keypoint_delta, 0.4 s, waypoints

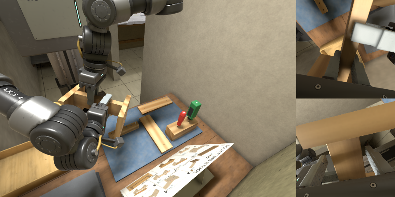R -118 378 351, 9 24 97, -17 96 -22, 76. L -172 363 367, -17 97 -19, -9 -21 -97, 22. Base. Camera 723, 6 68 73, 100 -9 0

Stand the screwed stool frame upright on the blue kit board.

R500501500502490502498507498 L500498500502505520498496478 B500500500
